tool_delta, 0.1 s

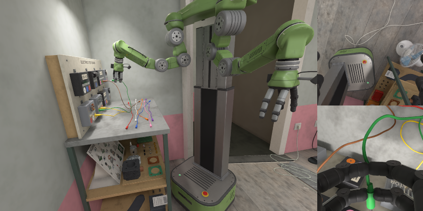R -323 109 1092, -28 94 21, 35 31 -89, 0, tips 18 -6 130, 18 4 131, -18 10 130, -18 -10 130. L 422 198 491, 0 100 1, -86 0 -51, 126, tips 18 74 147, 18 -74 147, -18 -74 147, -18 74 147. Base. Camera 1199, -2 28 96, 100 7 0

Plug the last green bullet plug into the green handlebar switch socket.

R496455523507501517500t500517485i500472475m500473479r500526479 L500500500 B500500500
